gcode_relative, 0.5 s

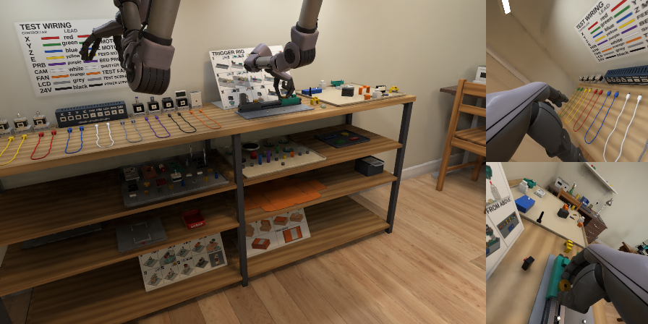R 435 -429 911, 0 0 -100, -50 -86 0, 20, tips 15 29 124, 22 65 125, 5 64 125, -12 42 56, -28 40 50. L 472 334 1141, 12 23 -97, -62 -74 -25, 96, tips 15 12 123, 26 -105 124, 5 -106 125, -16 -106 122, -40 -102 103. Base. Camera -711 622 1236, 75 -52 -39, -59 -81 -5

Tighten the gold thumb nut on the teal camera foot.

T1 G91 G1 X-0.5 Y1.4 Z3.5 A0.3 B0.0 C41.7 S27.9
T1 M100 (thumb) -0.2 -6.0 0.3
T1 M100 (index) 0.1 4.3 0.1
T1 M100 (middle) 0.0 5.3 0.5
